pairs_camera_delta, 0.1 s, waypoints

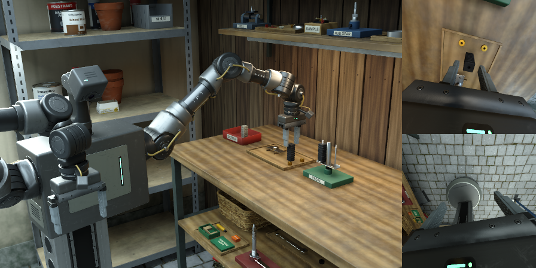R -298 214 1090, 4 95 30, -76 23 -61, 110. L 369 33 1792, 4 95 31, -87 18 -46, 44. Base. Camera 679, -4 -95 -30

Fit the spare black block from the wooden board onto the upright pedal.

R: position x=-1 y=+0 z=+0 | L: position x=+2 y=+40 z=+13 rotation rx=+0.0 ry=+0.7 rz=+0.2 | base forward=+0 left=+0 turn_left=+0.0
